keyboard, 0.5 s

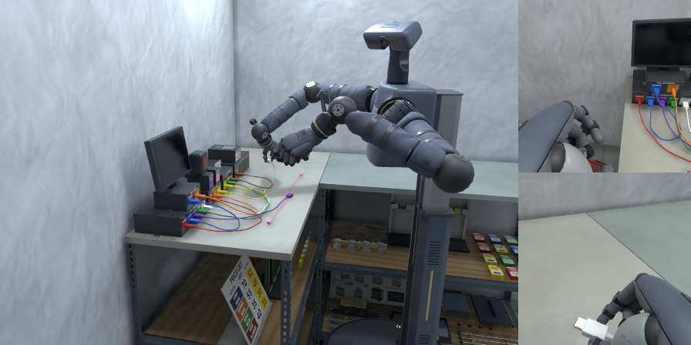R 47 552 2062, -21 87 44, 89 -1 45, 7, tips 16 31 125, 16 60 126, 6 44 65, -10 41 58, -21 41 53. L 88 347 1269, -12 86 49, 97 0 24, 15, tips 17 -26 106, 17 -69 108, 6 -43 74, -10 -40 66, -21 -40 59. Base. Camera 636, 0 29 96, 100 0 0

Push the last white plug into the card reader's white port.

R> a25 r19 s42 q21 l1 x7
